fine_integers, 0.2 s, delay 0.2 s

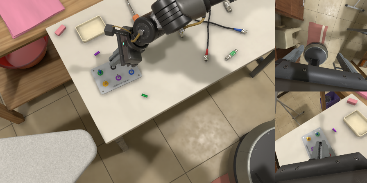R 581 -714 880, 54 -20 -82, -35 -94 0, 7. L 527 -3 947, 0 0 -100, 0 -100 0, 110. Camera 674 -353 1671, -13 -28 -95, -87 49 -2
58125,-71360,87956,28556,-5094,9015,716,52749,-292,94703,-31410,8,6,11000

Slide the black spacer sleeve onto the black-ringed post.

58096,-71399,87386,28559,-5084,9021,16,52753,-299,94697,-31410,6,9,11000
